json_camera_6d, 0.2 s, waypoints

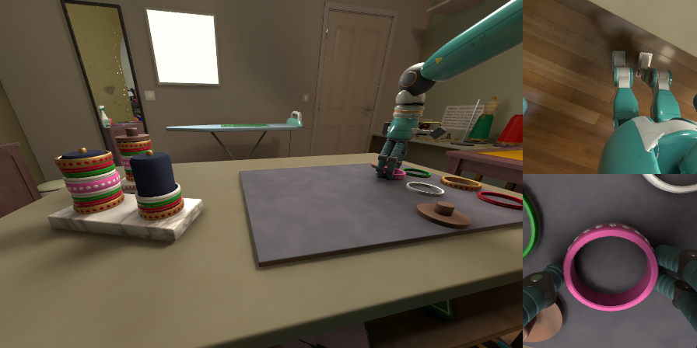R 377 -10 508, -1 94 35, -79 21 -58, 65, tips 0 -42 146, 12 41 147, -12 40 147. L -274 -103 -46, 0 94 34, 83 -19 53, 126, tips 0 75 145, 12 -74 147, -12 -74 147. Base. Head -34 20. Camera 191, 0 -94 -34
{"right": {"position": [0.377, -0.010, 0.508], "rotation": [0.615, 0.285, -0.735, -0.789, 0.207, -0.579], "gripper": 0.065, "thumb": [0.000, -0.042, 0.146], "index": [0.012, 0.041, 0.147], "middle": [-0.012, 0.040, 0.147]}, "left": {"position": [-0.274, -0.103, -0.046], "rotation": [-0.561, -0.283, 0.778, 0.828, -0.190, 0.527], "gripper": 0.126, "thumb": [0.000, 0.075, 0.145], "index": [0.012, -0.074, 0.147], "middle": [-0.012, -0.074, 0.147]}, "base": [0.000, 0.000, 0.000], "head": [-0.595, 0.350]}

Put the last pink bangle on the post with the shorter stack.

{"right": {"position": [0.377, -0.010, 0.508], "rotation": [0.614, 0.286, -0.735, -0.789, 0.207, -0.579], "gripper": 0.050, "thumb": [0.000, -0.037, 0.146], "index": [0.012, 0.038, 0.147], "middle": [-0.012, 0.037, 0.147]}, "left": {"position": [-0.274, -0.103, -0.046], "rotation": [-0.561, -0.283, 0.778, 0.828, -0.190, 0.527], "gripper": 0.126, "thumb": [0.000, 0.075, 0.145], "index": [0.012, -0.074, 0.147], "middle": [-0.012, -0.074, 0.147]}, "base": [0.000, 0.000, 0.000], "head": [-0.592, 0.349]}
